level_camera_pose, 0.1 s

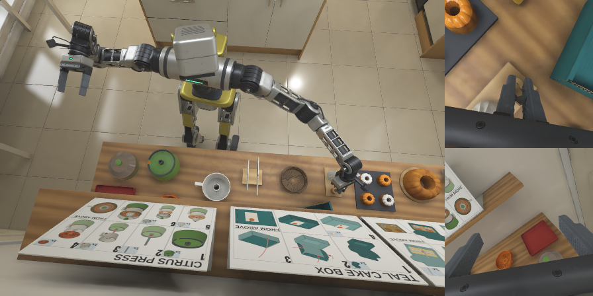R -541 734 462, -21 33 -92, -89 32 32, 110. L 561 1138 165, 17 92 -37, -90 -1 -43, 11. Base. Camera 1222, 0 95 32, 100 0 0
R365684365479533408411532532110 L640785291517592463410499457011 B500500500

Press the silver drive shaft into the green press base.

R365683365 L640780291517592463410499457000
